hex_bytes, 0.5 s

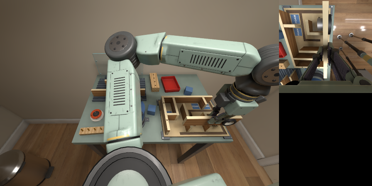R 290 384 209, 0 100 2, 1 2 -100, 12. Base. Head -14 49. Camera 542, 0 75 66, 100 0 0

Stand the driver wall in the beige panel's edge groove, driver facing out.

86B859B49800800800EBC800800800800800
